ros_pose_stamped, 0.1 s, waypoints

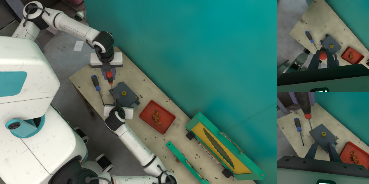R 403 -36 81, 49 38 -79, 61 -79 0, 42. L 423 64 205, 0 0 -100, 74 -68 0, 28. Base. Camera 158 -332 1049, 33 26 -91, 69 -72 4
right_pose: {position: {x: 0.4028, y: -0.0361, z: 0.0807}, orientation: {x: -0.895, y: -0.306, z: -0.308, w: 0.106}}
right_gripper: {position: 0.0423}
left_pose: {position: {x: 0.4226, y: 0.0642, z: 0.2047}, orientation: {x: 0.915, y: 0.402, z: 0.000, w: 0.000}}
left_gripper: {position: 0.0276}
base: {forward: 0.0000, left: 0.0000, turn_left: 0.000}

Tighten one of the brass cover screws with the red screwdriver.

right_pose: {position: {x: 0.4034, y: -0.0367, z: 0.0806}, orientation: {x: -0.892, y: -0.312, z: -0.308, w: 0.109}}
left_pose: {position: {x: 0.4231, y: 0.0641, z: 0.2020}, orientation: {x: 0.964, y: 0.265, z: 0.001, w: 0.001}}
left_gripper: {position: 0.0001}
base: {forward: 0.0006, left: 0.0000, turn_left: 0.000}
